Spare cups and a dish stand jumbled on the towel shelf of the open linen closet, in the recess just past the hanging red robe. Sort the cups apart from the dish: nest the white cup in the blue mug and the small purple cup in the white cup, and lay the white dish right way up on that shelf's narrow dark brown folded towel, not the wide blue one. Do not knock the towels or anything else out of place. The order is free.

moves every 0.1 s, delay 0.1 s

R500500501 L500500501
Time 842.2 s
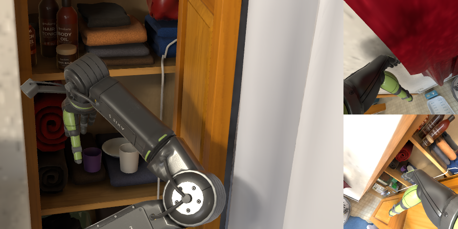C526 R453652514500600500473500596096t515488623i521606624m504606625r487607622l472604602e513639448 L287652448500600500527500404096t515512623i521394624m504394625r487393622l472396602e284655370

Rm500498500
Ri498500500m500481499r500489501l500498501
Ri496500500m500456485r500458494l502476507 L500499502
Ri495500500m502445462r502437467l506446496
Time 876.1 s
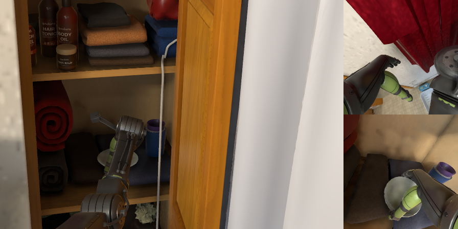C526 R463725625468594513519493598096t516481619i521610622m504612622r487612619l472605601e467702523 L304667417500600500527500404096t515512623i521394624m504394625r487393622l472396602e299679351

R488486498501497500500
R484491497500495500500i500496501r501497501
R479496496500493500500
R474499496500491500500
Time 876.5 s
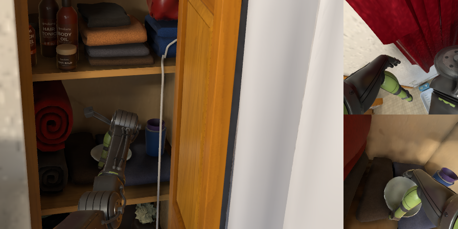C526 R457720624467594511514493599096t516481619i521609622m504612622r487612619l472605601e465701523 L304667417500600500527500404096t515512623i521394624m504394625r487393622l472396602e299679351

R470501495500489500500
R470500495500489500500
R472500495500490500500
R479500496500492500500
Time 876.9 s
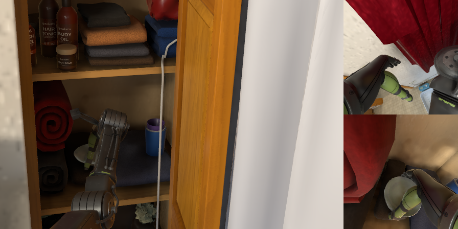C526 R444721623466594506498493600096t516481619i522609622m504612622r487612619l472605601e461701524 L304667417500600500527500404096t515512623i521394624m504394625r487393622l472396602e299679351

R490499498
hold
hold
Ri498496501r502497501
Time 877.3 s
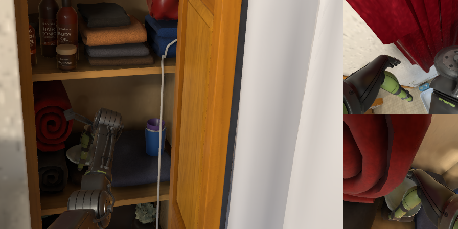C526 R440721622466594504493493600096t516481619i522609622m504612622r487612619l472605601e459701525 L304667417500600500527500404096t515512623i521394624m504394625r487393622l472396602e299679351

hold
hold
R500498499
hold
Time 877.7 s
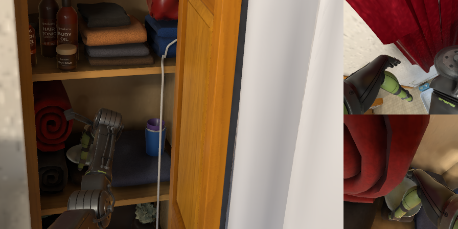C526 R440721622466594504493493600096t516481619i521609621m504612622r488612619l472605601e459701525 L304667417500600500527500404096t515512623i521394624m504394625r487393622l472396602e299679351

hold
hold
R501503499
R500507499
R500509500
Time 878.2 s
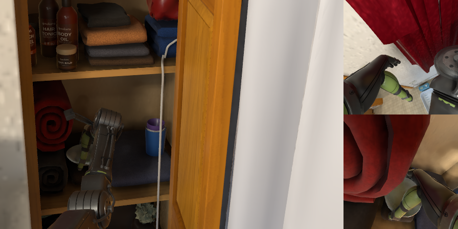C526 R440722622466594504493493600096t516481619i521609621m504612622r488612619l472605601e459702524 L304667417500600500527500404096t515512623i521394624m504394625r487393622l472396602e299679351

R500507500
R501504499
hold
hold
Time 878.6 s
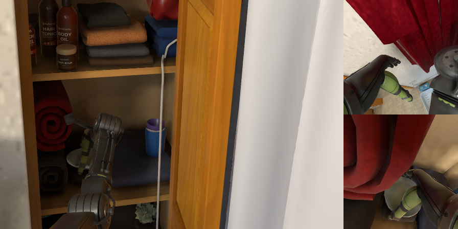C526 R440725622466594504493493600096t516481619i521609621m504612622r488612619l472605601e459703524 L304667417500600500527500404096t515512623i521394624m504394625r487393622l472396602e299679351

hold
R500500500t499502501i500498501m500498501r500498501
Rt500501500i500501500m500500501r500500501
Rt499498499i500502499m500502499r500502499l500502499
Rt500496498i500504497m500504497r500503498l500505497
Rt501491495i500509494m500508493r500510492l500512491
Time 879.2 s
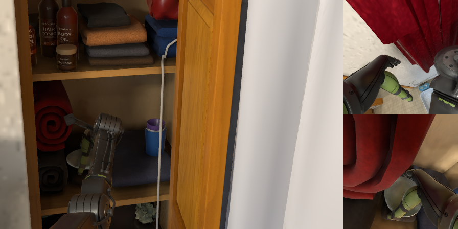C526 R440725622466594504493493600096t516480619i521611621m504613622r488614619l472605601e459703524 L304667417500600500527500404096t515512623i521394624m504394625r487393622l472396602e299679351

Rt503491494i500510493m500509493
Rt497494495l499508493
Rt498499498
Rm500501500l500502498
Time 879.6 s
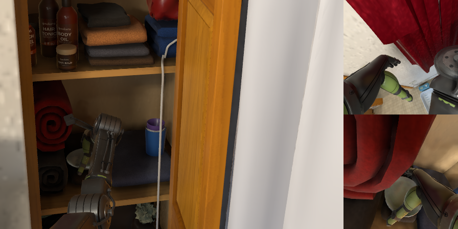C526 R440725622466594504493493600096t517470613i521621614m504622615r488623612l472617592e459703524 L304667417500600500527500404096t515512623i521394624m504394625r487393622l472396602e299679351

Ri500501500
Rr499500500
hold
R501492500
R502480499
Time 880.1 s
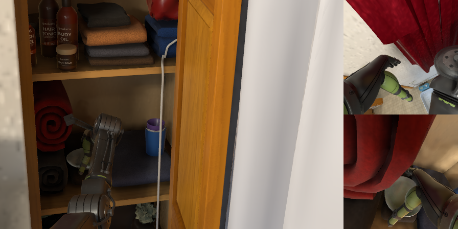C526 R440725622466594504493493600096t515471613i521622614m504623615r487623611l471619590e459703524 L304667417500600500527500404096t515512623i521394624m504394625r487393622l472396602e299679351

R504474497500501500500
R505476493500503500500
R507481489500506500500
R510486484500510501500
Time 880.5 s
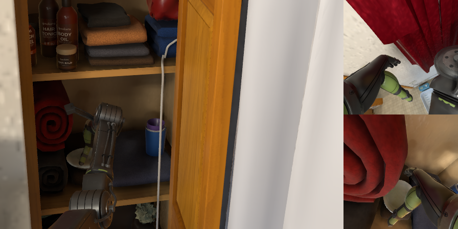C526 R441715620466594505497493600096t515471613i521622614m504623615r487623611l471619590e460701524 L304667417500600500527500404096t515512623i521394624m504394625r487393622l472396602e299679351

R513490478500514501500
R515490473500516500500e517525487
R515488470500517500500
R516487470499518500500
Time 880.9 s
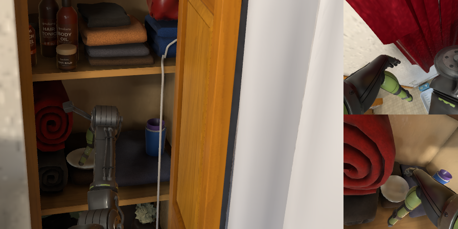C526 R447711610468594513518492598096t515471613i521622614m504623615r487623611l471619590e465711520 L304667417500600500527500404096t515512623i521394624m504394625r487393622l472396602e299679351

R514490474499516500500
R511492479499513500500
R507495486499508500500
hold
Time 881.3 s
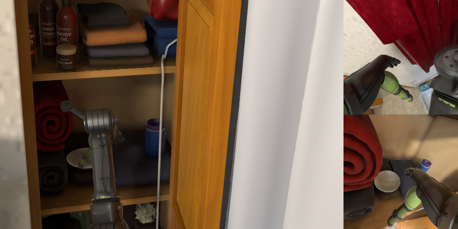C526 R452706599471594520540493591096t515471613i521622614m504623615r487623611l471619590e470717515 L304667417500600500527500404096t515512623i521394624m504394625r487393622l472396602e299679351

R501499499
R500499500500500500500
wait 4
R500500501
hold
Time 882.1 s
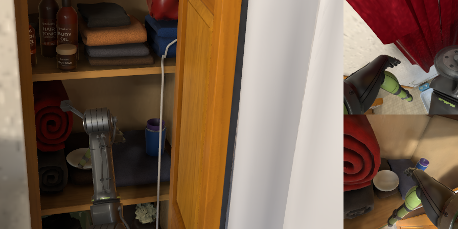C526 R453706599472594520541493591096t515471613i521622614m504623615r487623611l471619590e470717515 L304667417500600500527500404096t515512623i521394624m504394625r487393622l472396602e299679351

hold
hold
hold
hold
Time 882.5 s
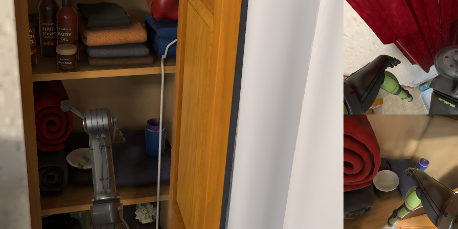C526 R453706599472594520541493591096t515471613i521622614m504623615r487623611l471619590e470717515 L304667417500600500527500404096t515512623i521394624m504394625r487393622l472396602e299679351

hold
hold
hold
hold
